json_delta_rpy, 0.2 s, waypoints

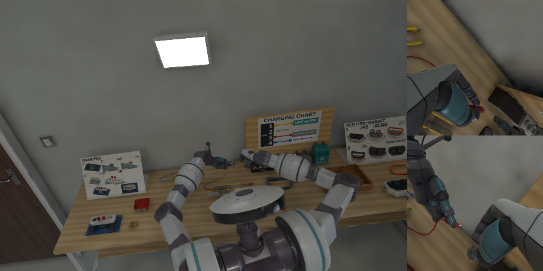R 864 -274 959, 36 11 -93, 92 10 37, 8, tips 21 38 153, 24 78 155, 9 55 93. L 894 -192 950, -19 -93 -31, -51 -17 84, 0, tips 16 -45 153, 26 -70 155, 9 -56 79. Base. Camera -444 216 2186, 81 -15 -57, -26 -96 -12

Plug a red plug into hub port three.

{"right": {"position": {"x": -20.7, "y": -14.0, "z": -21.5}, "rotation": {"roll": -1.1, "pitch": 7.4, "yaw": -6.2}, "thumb": {"thumb_x": -0.1, "thumb_y": 0.5, "thumb_z": -0.1}, "index": {"index_x": 0.0, "index_y": -0.1, "index_z": 0.0}, "middle": {"middle_x": 0.0, "middle_y": -0.1, "middle_z": -0.5}}, "left": {"position": {"x": 0.0, "y": 0.0, "z": -0.1}, "thumb": {"thumb_x": 7.5, "thumb_y": -21.5, "thumb_z": -7.1}, "index": {"index_x": 1.7, "index_y": 21.1, "index_z": -8.1}, "middle": {"middle_x": 0.0, "middle_y": 0.0, "middle_z": -0.2}}}
